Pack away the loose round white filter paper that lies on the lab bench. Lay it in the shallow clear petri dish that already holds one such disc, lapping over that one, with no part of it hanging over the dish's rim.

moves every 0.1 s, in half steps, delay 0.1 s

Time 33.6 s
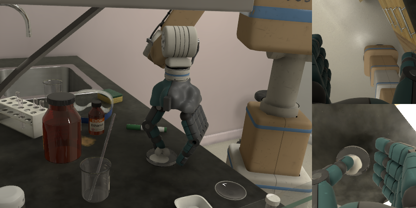C521 R518594430503600499594497466043t500464681i543533684m514533684r486533684l457533684e510547512 L660554339500600501400500508156t500597680i543407683m514407683r486407683l457407683e677513416

hold
hold
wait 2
R502484502
R502470502
R502448502
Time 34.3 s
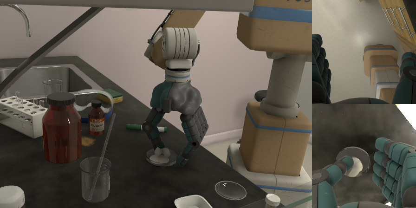C521 R518593430503600499594497466043t500464681i543533684m514533684r486533684l457533684e509546512 L660554339500600501400500508156t500597680i543407683m514407683r486407683l457407683e677513416

R502432502
R500424502
R500426502
R502442502500500498500
R502462502
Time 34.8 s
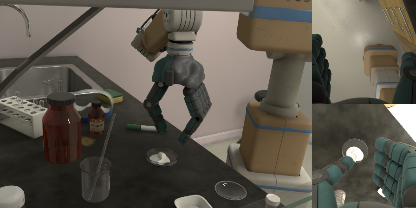C521 R518575430503600498594497466043t500464681i543533684m514533684r486533684l457533684e496537507 L660554339500600501400500508156t500597680i543407683m514407683r486407683l457407683e677513416

R502480502
hold
hold
R502500496498500500500
R503506488
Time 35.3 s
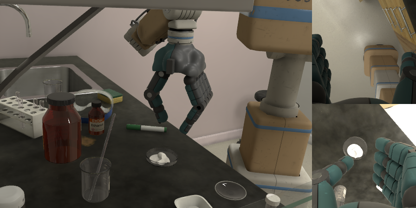C521 R518573430504600498594496466043t500464681i543533684m514533684r486533684l457533684e494536506 L660554339500600501400500508156t500597680i543407683m514407683r486407683l457407683e677513416

R503520476
R506536470
R506552472
R505562480500500502500
R505562490
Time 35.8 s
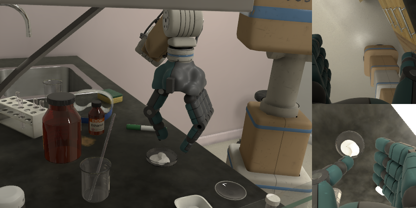C521 R518585422504600499594496466043t500464681i543533684m514533684r486533684l457533684e506545502 L660554339500600501400500508156t500597680i543407683m514407683r486407683l457407683e677513416

R504554496500500502500
R502538500
R502522502
R500508504
R502500506
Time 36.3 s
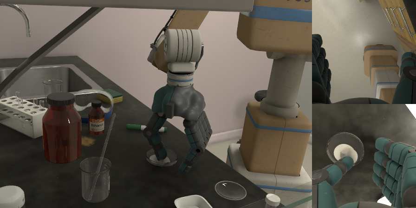C521 R519595422503600499594497466043t500464681i543533684m514533684r486533684l457533684e513549504 L660554339500600501400500508156t500597680i543407683m514407683r486407683l457407683e677513416

R503496510
R503496514
R503496516
R503496516
hold
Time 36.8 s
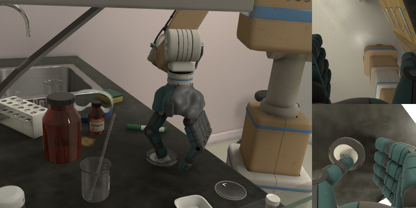C521 R519594425503600499594497466043t500464681i543533684m514533684r486533684l457533684e513549507 L660554339500600501400500508156t500597680i543407683m514407683r486407683l457407683e677513416

hold
hold
R502486502
R502470502
R500448502
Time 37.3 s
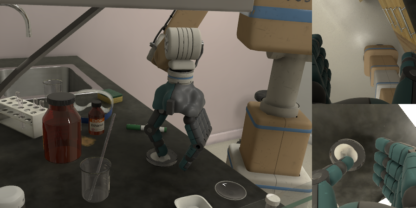C521 R519592425503600498594497466043t500464681i543533684m514533684r486533684l457533684e511548507 L660554339500600501400500508156t500597680i543407683m514407683r486407683l457407683e677513416

R500430502
R502422502498500498500
R502426504496500496500
R500444504
R500462504
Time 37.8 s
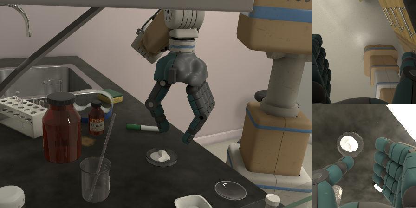C521 R519574425504600496594495466043t500464681i543533684m514533684r486533684l457533684e498539503 L660554339500600501400500508156t500597680i543407683m514407683r486407683l457407683e677513416

R502480502500500498500
hold
hold
hold
hold
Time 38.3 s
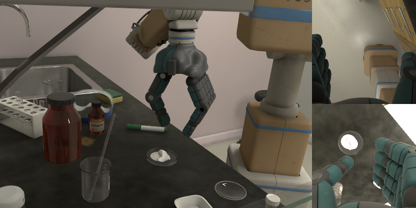C521 R519572425505600496594494466043t500464681i543533684m514533684r486533684l457533684e496537503 L660554339500600501400500508156t500597680i543407683m514407683r486407683l457407683e677513416

hold
hold
hold
hold
hold
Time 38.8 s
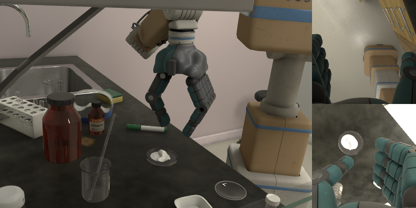C521 R519572425505600496594494466043t500464681i543533684m514533684r486533684l457533684e496537503 L660554339500600501400500508156t500597680i543407683m514407683r486407683l457407683e677513416

done
